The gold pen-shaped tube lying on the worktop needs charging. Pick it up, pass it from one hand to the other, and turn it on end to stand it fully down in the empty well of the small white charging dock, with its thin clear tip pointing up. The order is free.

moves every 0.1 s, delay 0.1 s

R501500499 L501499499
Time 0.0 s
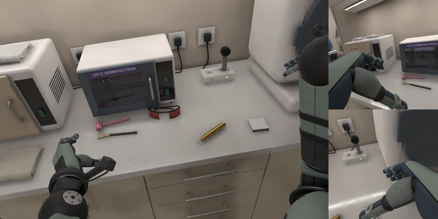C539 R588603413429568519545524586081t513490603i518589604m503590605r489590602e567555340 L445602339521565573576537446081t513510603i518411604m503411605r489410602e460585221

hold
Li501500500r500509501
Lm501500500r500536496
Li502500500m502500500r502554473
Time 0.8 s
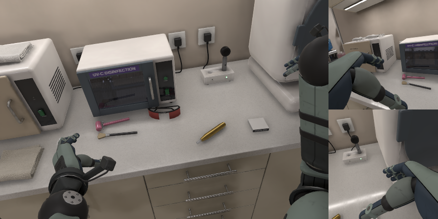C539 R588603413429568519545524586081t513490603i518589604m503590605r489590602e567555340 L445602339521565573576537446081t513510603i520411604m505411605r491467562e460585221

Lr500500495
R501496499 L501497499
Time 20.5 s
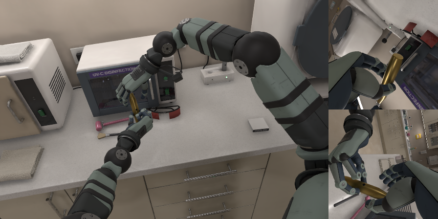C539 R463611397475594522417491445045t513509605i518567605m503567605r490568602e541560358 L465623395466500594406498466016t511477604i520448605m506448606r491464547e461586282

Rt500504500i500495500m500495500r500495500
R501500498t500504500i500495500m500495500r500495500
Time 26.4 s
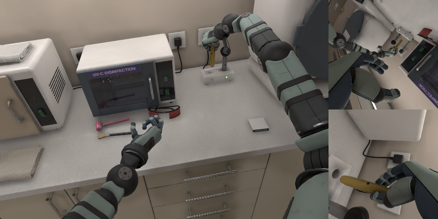C539 R542618494526580554410500544015t512524605i518552606m503552606r490545602e568580391 L473613373466500594406498466044t512489604i520433605m505433605r491466555e460571265

hold
R499501499
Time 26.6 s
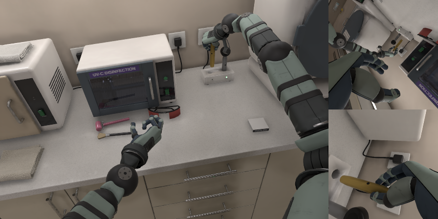C539 R542618494526580554410500544015t512524605i518552606m503552606r490545602e569580391 L473613374466500594406498466044t512489604i520433605m505433605r491466555e460571265

R496504499501500499500
R494509500
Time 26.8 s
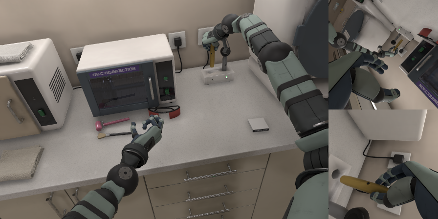C539 R541619495526580554410500544015t512524605i518552606m503552606r490545602e568581392 L473613374466500594406498466044t512489604i520433605m505433605r491466555e460571265

R493514501502500499500
R496517501502500499500
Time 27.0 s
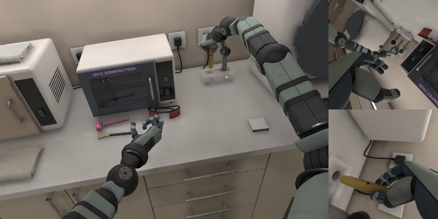C539 R540622495527579555410500544015t512524605i518552606m503552606r490545602e567583392 L473613373466500594406498466044t512489604i520433605m505433605r491466555e460571265

R498517499
R500517498
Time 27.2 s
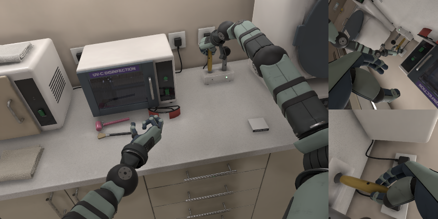C539 R539627496527579555410500544015t512524605i518552606m503552606r490545602e565584392 L473613374466500594406498466044t512489604i520433605m505433605r491466555e460571265

R500517497t503515495i499490496
R500517497t502512497i499492497m500495498
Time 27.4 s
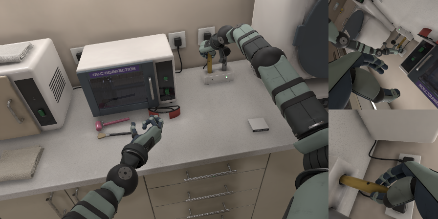C539 R539631496527579555410500544016t513524605i518552605m503552605r490545602e564585392 L473613373466500594406498466044t512489604i520433605m505433605r491466555e460571265

R500516497
R500513498
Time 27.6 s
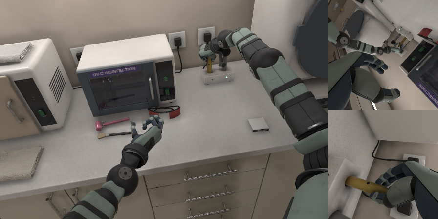C539 R539635496527579555410500544016t513523605i518552605m503552605r490545602e563585392 L473613373466500594406498466044t512489604i520433605m505433605r491466555e460571265

R500509498
R501505497
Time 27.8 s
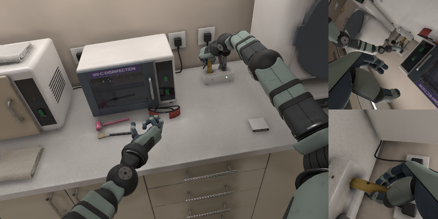C539 R539636496527578556410500544016t512523605i518551605m503552605r490545602e563586392 L473613373466500594406498466044t512489604i520433605m505433605r491466555e460571265

R501503497t503514496
Rt503516495i499491497m501494498
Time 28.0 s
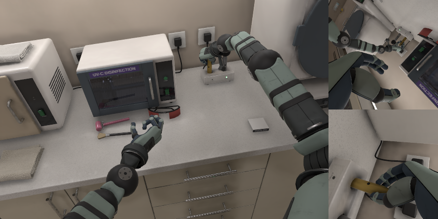C539 R539636495527578556410500544016t512523605i518551605m503552605r490545602e562586392 L473613373466500594406498466044t512489604i520433605m505433605r491466555e460571265

Rt503517495i499490497
Rt504518494m501494497
